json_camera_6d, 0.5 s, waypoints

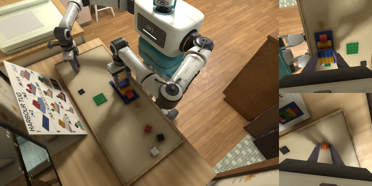R -400 -161 1030, -3 54 84, -7 -84 53, 41. L -93 -61 902, -2 53 85, -82 48 -32, 63. Base. Camera 816, 2 -54 -84
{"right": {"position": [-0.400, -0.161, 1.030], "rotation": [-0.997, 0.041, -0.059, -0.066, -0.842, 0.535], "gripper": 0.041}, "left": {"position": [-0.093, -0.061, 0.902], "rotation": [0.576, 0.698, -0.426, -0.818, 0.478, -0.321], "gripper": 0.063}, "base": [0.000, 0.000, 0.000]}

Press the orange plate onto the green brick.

{"right": {"position": [-0.400, -0.161, 1.031], "rotation": [-0.997, 0.041, -0.060, -0.066, -0.842, 0.535], "gripper": 0.001}, "left": {"position": [-0.094, -0.060, 0.903], "rotation": [0.576, 0.697, -0.428, -0.818, 0.478, -0.320], "gripper": 0.053}, "base": [0.000, 0.000, 0.000]}
